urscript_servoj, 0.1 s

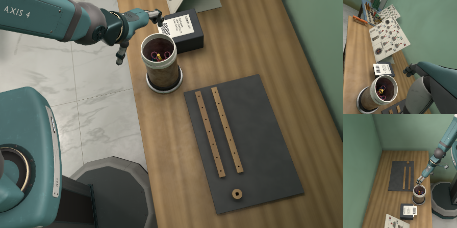R joints -39 11 138 -5 0, 385 283 287, 0 0 -100, 78 63 0, 96, tips 15 -26 115, 21 119 116, 4 120 117. Torso joints 791. Base. Camera 418 -187 945, 1 36 -93, 97 -22 -8
servoj([-0.6809, 0.1944, 2.4015, -0.0958, 0.0029])
rq_move(0)
set_thumb([0.015, -0.026, 0.115])
set_index([0.021, 0.119, 0.116])
set_middle([0.004, 0.120, 0.117])
set_torso([0.791])
set_base([0.000, 0.000, 0.0000])

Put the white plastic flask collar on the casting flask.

halt
